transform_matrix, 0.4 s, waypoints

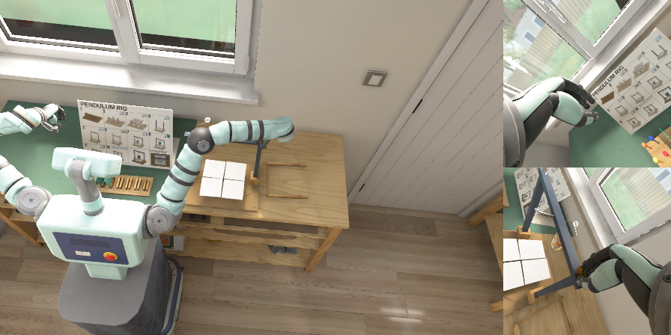R 447 -549 342, 0 0 -100, 83 56 0, 7, tips 12 31 104, 20 50 105, 6 51 105. L 379 197 421, 17 0 -98, -98 0 -17, 15, tips 12 -25 104, 20 -53 105, 5 -53 105. Base. Camera -418 -492 1486, 54 -2 -84, 7 -99 7
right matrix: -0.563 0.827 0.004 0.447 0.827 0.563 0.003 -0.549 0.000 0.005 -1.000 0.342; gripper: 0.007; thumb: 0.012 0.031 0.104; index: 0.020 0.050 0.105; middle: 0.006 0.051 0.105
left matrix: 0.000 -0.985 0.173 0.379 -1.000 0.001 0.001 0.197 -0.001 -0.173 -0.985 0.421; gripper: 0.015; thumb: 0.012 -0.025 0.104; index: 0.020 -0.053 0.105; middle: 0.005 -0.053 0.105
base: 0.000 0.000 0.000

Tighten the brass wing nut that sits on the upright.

right matrix: 0.113 0.994 0.005 0.446 0.994 -0.113 0.002 -0.548 0.002 0.005 -1.000 0.343; gripper: 0.000; thumb: 0.015 0.040 0.101; index: 0.019 0.047 0.104; middle: 0.005 0.044 0.102
left matrix: 0.000 -0.985 0.173 0.379 -1.000 0.000 -0.001 0.198 0.001 -0.173 -0.985 0.420; thumb: 0.012 -0.026 0.104; middle: 0.005 -0.054 0.105
